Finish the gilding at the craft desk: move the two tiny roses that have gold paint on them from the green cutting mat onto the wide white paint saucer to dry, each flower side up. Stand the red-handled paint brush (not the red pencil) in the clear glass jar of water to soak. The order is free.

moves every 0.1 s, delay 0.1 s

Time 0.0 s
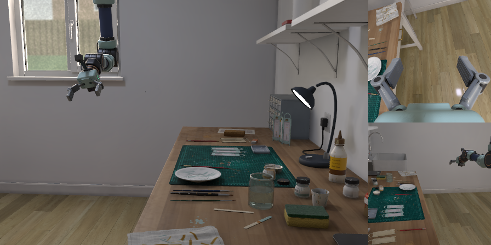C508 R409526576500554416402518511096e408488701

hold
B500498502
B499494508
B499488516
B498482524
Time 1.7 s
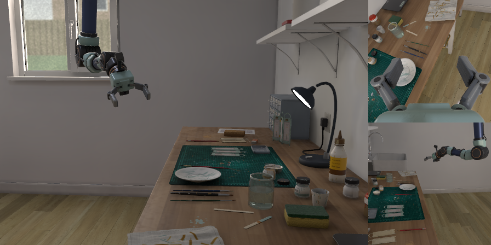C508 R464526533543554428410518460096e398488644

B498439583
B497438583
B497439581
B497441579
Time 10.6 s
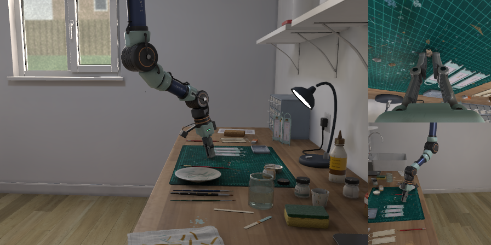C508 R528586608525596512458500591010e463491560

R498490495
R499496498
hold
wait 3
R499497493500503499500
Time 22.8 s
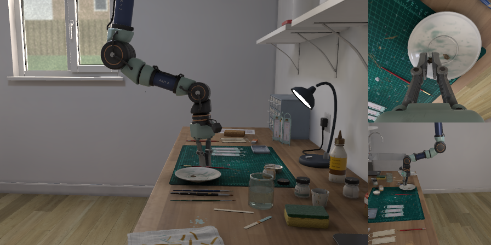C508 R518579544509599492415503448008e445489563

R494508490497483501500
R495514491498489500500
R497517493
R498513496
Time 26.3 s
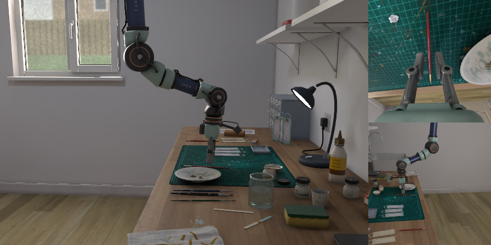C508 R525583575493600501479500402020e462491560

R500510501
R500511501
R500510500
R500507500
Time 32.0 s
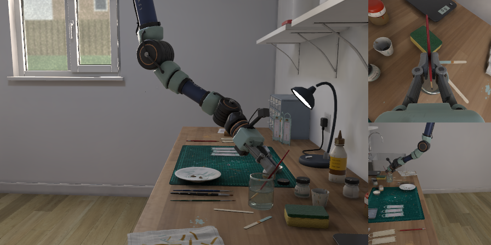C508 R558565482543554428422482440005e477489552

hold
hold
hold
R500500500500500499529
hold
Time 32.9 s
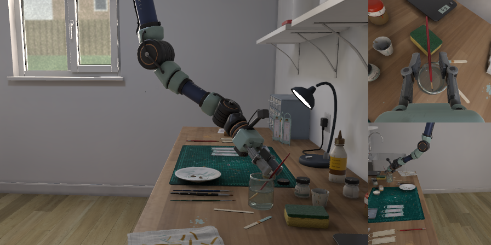C508 R558566482543554428422483440035e478489552

R499499501
R498497504
R494491510
R488482519
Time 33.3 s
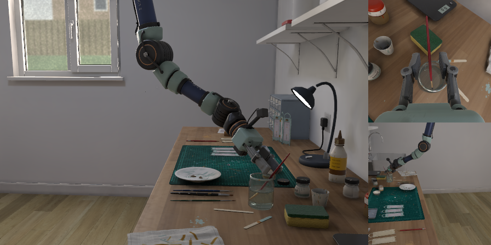C508 R557565483543554428422483440035e477490552

R485474524
R484469525
R488472519
R492480513
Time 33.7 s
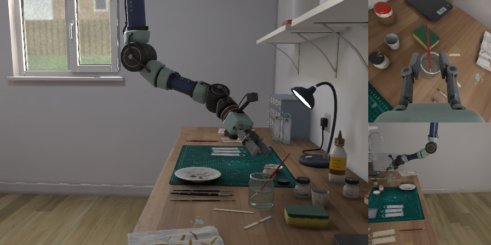C508 R551554493543554428422483440035e463491559

R497488506
hold
hold
R500500500
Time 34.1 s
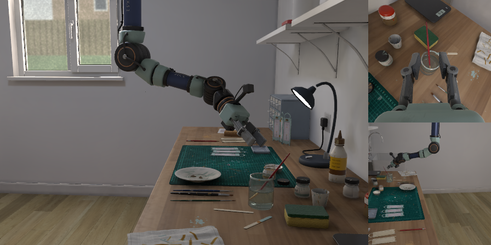C508 R550550495543554428422483440035e457491561

hold
hold
hold
hold
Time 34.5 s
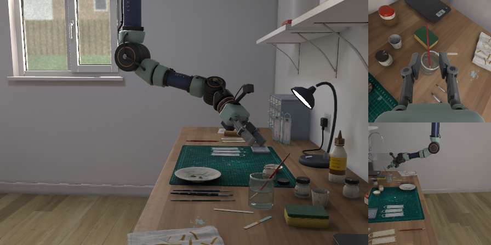C508 R550550495543554428422483440035e457491561

hold
hold
hold
hold
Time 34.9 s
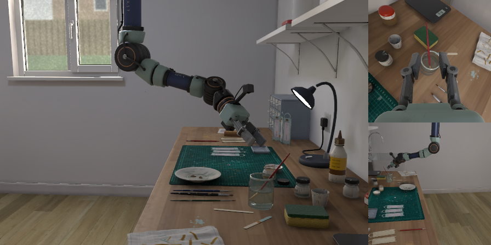C508 R550550495543554428422483440035e457491561

done
